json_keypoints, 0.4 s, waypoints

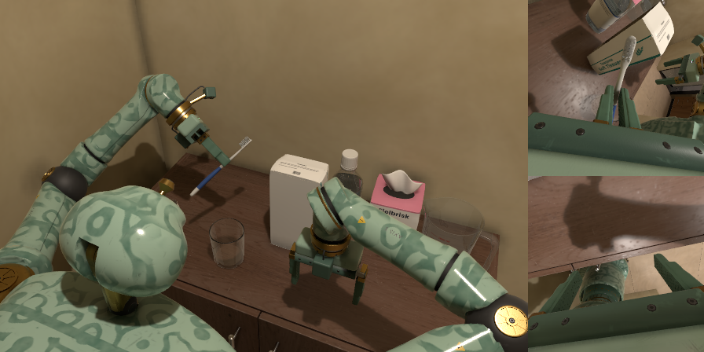R 436 -207 122, 0 0 -100, 0 -100 0, 110. L 617 98 208, -5 -76 -64, -74 -40 54, 10. Camera -111 -337 835, 71 33 -63, 41 -91 -2
{"right": {"points": [435.3, -206.8, 241.8, 435.7, -142.0, 121.7, 435.9, -272.0, 121.9]}, "left": {"points": [623.5, 190.1, 285.6, 606.2, 92.4, 216.4, 627.9, 104.4, 200.4]}}

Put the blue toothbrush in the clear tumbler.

{"right": {"points": [435.3, -206.9, 241.8, 435.7, -142.1, 121.7, 435.9, -272.1, 121.9]}, "left": {"points": [611.0, 174.4, 277.5, 569.7, 75.4, 222.7, 587.7, 75.1, 213.4]}}
